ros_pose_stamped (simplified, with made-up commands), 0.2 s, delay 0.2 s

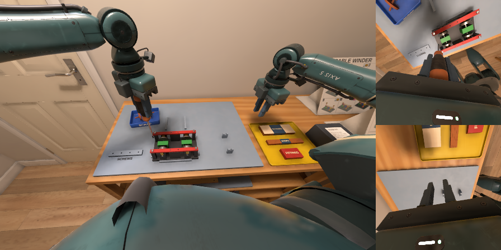R 391 -430 157, -1 0 -100, -100 8 1, 23. L 436 13 240, -1 0 -100, -79 -62 0, 29. Base. Head -18 47. Camera 105 -25 499, 65 -21 -73, -31 -95 0
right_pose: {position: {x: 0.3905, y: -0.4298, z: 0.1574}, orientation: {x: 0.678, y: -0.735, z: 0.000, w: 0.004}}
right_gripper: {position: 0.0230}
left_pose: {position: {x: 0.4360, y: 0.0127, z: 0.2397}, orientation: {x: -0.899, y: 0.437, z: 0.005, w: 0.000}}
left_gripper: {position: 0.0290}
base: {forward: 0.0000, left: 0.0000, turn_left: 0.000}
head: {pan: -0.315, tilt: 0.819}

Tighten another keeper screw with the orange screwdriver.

right_pose: {position: {x: 0.3905, y: -0.4299, z: 0.1572}, orientation: {x: 0.678, y: -0.735, z: 0.000, w: 0.003}}
left_pose: {position: {x: 0.4522, y: 0.0076, z: 0.2420}, orientation: {x: -1.000, y: -0.016, z: 0.003, w: 0.000}}
left_gripper: {position: 0.0000}
base: {forward: -0.0002, left: 0.0000, turn_left: 0.000}
head: {pan: -0.314, tilt: 0.819}
